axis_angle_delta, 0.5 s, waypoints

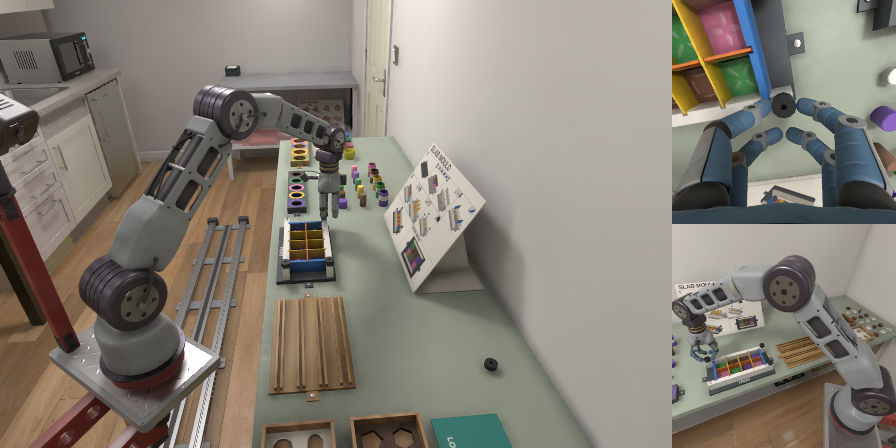R 969 -65 66, 0 0 -100, 88 47 0, 26, tips 18 -20 147, 18 22 147, -18 9 143, -18 -9 143. Base. Camera -8 -715 708, 73 47 -50, 54 -84 -1

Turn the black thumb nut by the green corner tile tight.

position: -0.8 1.5 -0.2; rotation: 0.00 0.00 1.00 15.5; gripper: 2.9; thumb: 0.0 -0.2 -0.1; index: 0.0 0.1 0.0; middle: 0.0 1.1 0.3; ring: 0.0 -1.1 0.3
base: 0.0 0.0 0.0
